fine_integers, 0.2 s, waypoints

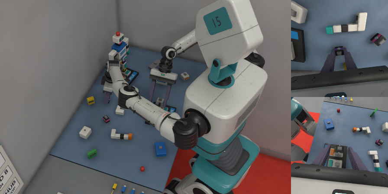R 365 10 129, -22 54 -81, 93 36 -1, 63. L 650 101 23, 18 11 -98, -56 83 0, 30. Base. Camera -293 857 1389, 43 -50 -75, -75 -66 1
36523,955,12908,-14599,-21360,-4627,6339,64965,10081,2299,-8544,28111,831,2951,0,0,0

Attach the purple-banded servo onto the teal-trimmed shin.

37393,-1157,14932,-14977,-21402,-4563,6339,64449,9777,4891,-9609,27776,939,0,8,15,3
